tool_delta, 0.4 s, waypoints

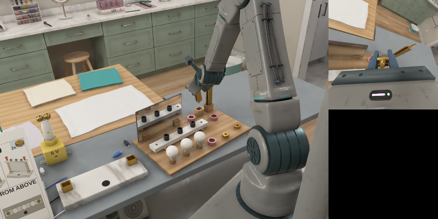R 92 543 1091, -18 56 81, 72 -49 49, 24. Camera 759, -3 51 86, 100 5 0

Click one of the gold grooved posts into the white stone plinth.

R533488445510487511476
